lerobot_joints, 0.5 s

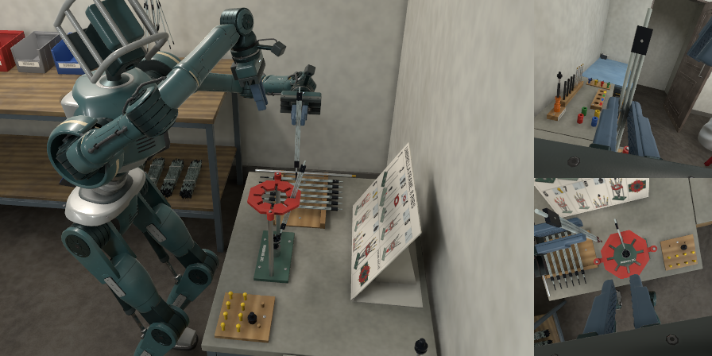R joints 126 13 -84 78 -70 103 60, 445 -8 516, 26 3 -97, 17 -99 2, 18. L joints 63 46 -49 97 -44 44 -55, 520 65 439, 18 -98 -1, -98 -19 2, 12. Torso joints 371. Base. Camera 828 -1162 1149, -25 78 -58, 95 30 -2
{"right_j1.pos": 126.5, "right_j2.pos": 12.7, "right_j3.pos": -84.2, "right_j4.pos": 78.4, "right_j5.pos": -70.4, "right_j6.pos": 102.7, "right_j7.pos": 59.6, "right_grip.pos": 16, "left_j1.pos": 62.8, "left_j2.pos": 45.6, "left_j3.pos": -48.7, "left_j4.pos": 97.1, "left_j5.pos": -43.9, "left_j6.pos": 43.7, "left_j7.pos": -54.7, "left_grip.pos": 11, "t1.pos": 371.0, "forward.pos": 0.0, "left.pos": 0.0, "turn_left.pos": 0.0}

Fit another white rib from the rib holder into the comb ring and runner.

{"right_j1.pos": 126.5, "right_j2.pos": 12.6, "right_j3.pos": -84.2, "right_j4.pos": 78.3, "right_j5.pos": -70.3, "right_j6.pos": 102.7, "right_j7.pos": 59.5, "right_grip.pos": 16, "left_j1.pos": 62.1, "left_j2.pos": 44.0, "left_j3.pos": -56.4, "left_j4.pos": 108.7, "left_j5.pos": -50.9, "left_j6.pos": 29.7, "left_j7.pos": -49.9, "left_grip.pos": 0, "t1.pos": 370.4, "forward.pos": -0.1, "left.pos": 0.1, "turn_left.pos": 0.0}
